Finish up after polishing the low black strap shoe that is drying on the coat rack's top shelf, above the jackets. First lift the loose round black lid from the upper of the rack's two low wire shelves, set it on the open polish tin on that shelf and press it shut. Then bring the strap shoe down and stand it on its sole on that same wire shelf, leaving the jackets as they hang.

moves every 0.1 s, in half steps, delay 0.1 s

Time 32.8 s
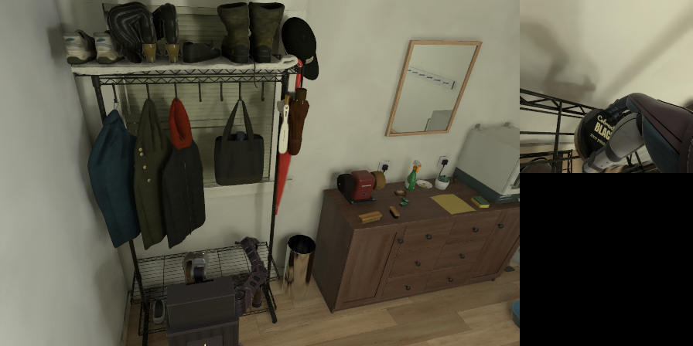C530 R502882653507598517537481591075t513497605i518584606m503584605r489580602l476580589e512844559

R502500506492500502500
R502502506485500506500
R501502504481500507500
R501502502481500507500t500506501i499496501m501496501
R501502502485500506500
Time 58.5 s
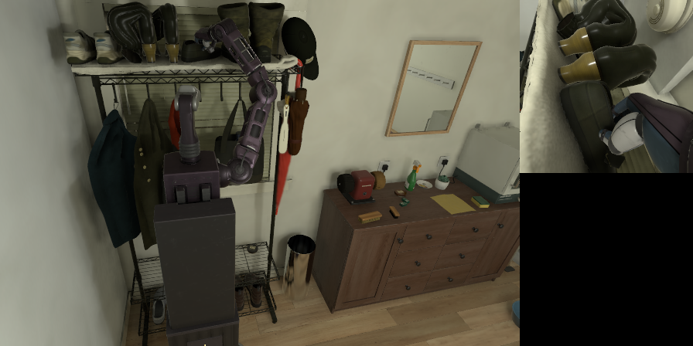C530 R442552593486573567419453535000t512538601i518549605m503551606r490552601l476546592e504581539

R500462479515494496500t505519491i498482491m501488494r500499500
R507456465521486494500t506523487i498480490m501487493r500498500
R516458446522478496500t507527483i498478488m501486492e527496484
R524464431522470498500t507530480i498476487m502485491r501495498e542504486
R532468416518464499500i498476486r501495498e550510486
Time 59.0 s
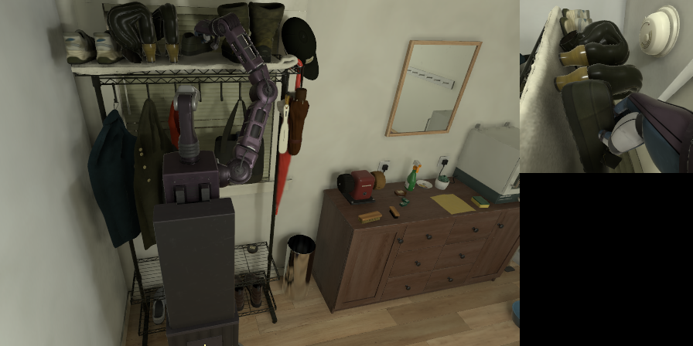C530 R443543586481564574414452518000t512537601i517548605m502550606r489550602l476546592e505580537

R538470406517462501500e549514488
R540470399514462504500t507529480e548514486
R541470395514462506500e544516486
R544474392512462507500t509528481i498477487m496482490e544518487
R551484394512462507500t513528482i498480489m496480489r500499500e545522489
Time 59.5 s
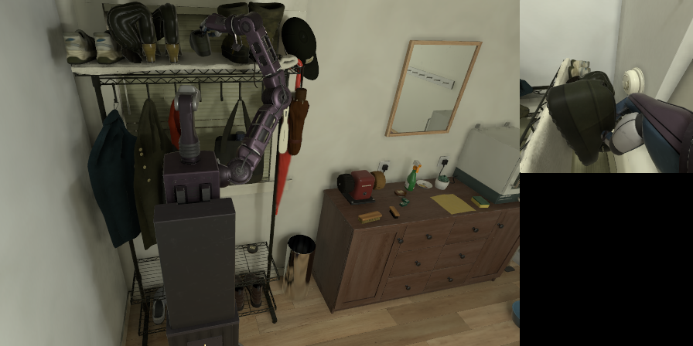C530 R453535563455553572415450484000t507538600i518544603m509553607r490546600l476546592e517582533

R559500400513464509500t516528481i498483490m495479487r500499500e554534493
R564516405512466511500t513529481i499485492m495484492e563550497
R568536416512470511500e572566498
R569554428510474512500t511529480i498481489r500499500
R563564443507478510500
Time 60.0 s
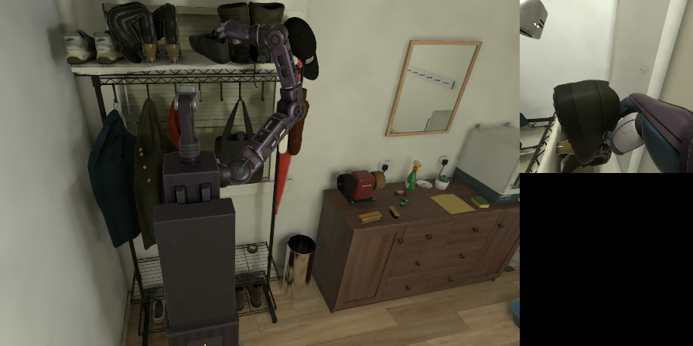C530 R468539539432540561428447455000t505539600i518543603m506554607r490545600l476546592e531592531

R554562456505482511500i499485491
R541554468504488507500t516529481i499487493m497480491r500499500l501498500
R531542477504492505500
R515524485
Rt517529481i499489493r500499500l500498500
